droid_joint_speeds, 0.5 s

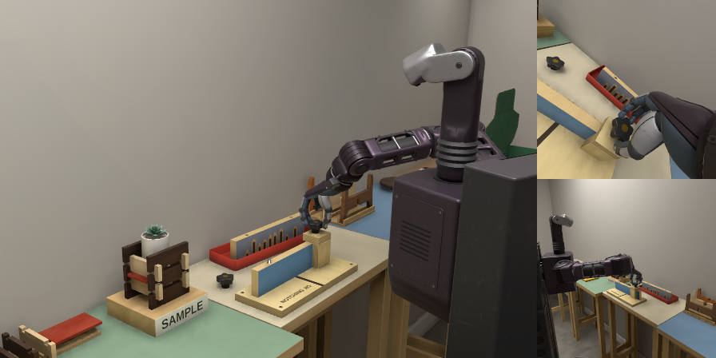R joints 103 40 -102 117 62 -66 71, 503 -56 124, 0 0 -100, 97 26 0, 34, tips 9 16 104, 25 61 105, 3 65 105, -9 36 47, -18 36 43. Torso joints 624. Base. Camera -636 801 641, 81 -51 -28, -53 -85 1

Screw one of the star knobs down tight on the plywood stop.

[-0.01, 0.04, 0.01, -0.03, 0.06, 0.13, -0.23, 0.37, 0.007, 0.005, 0.003, -0.010, 0.000, 0.002, 0.003, -0.008, 0.001, 0.000, -0.006, 0.016, 0.002, -0.005, 0.008, 0.000, 0.000, 0.000, 0.000]
